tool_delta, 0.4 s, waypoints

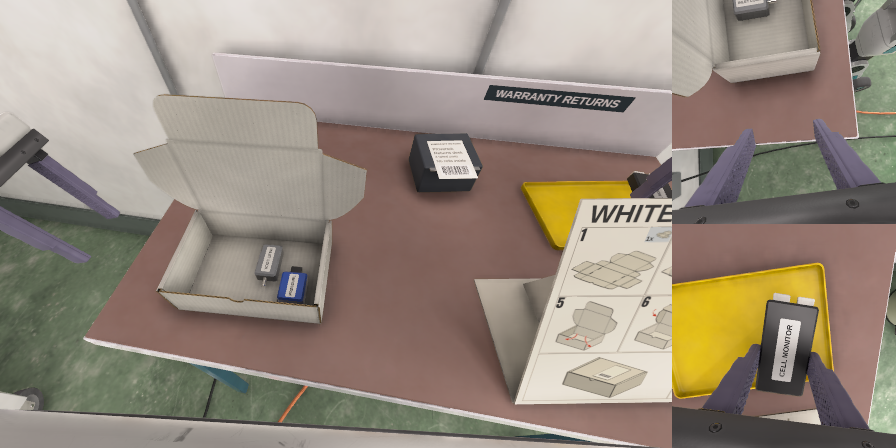R 590 414 366, 2 100 6, 96 0 -27, 55. L -367 374 263, 34 94 -3, -10 0 -99, 70. Head 3 53. Camera 493, 0 80 60, 100 0 0

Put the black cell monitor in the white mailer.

R456366460501500495490 L500500500 E500500
